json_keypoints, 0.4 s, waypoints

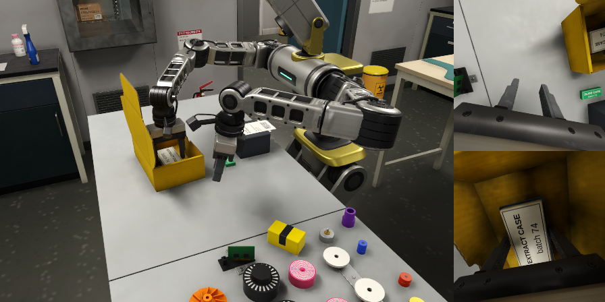R 513 -7 30, 0 0 -100, 99 12 0, 76. L 437 259 127, 20 -15 -97, -38 -92 6, 40. Base. Camera 659 970 623, -28 -81 -51, -94 34 -2
{"right": {"points": [513.3, -7.1, 150.1, 465.5, -12.5, 30.2, 560.8, -1.0, 30.1]}, "left": {"points": [413.7, 276.8, 243.0, 425.7, 231.5, 128.5, 448.6, 287.0, 124.7]}, "base": [0.0, 0.0, 0.000]}

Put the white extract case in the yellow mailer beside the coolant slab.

{"right": {"points": [513.8, -14.4, 221.3, 465.7, -19.9, 101.5, 561.1, -8.4, 101.2]}, "left": {"points": [396.8, 237.0, 241.9, 397.0, 190.1, 126.6, 435.1, 244.2, 123.7]}, "base": [0.1, 0.0, 0.000]}
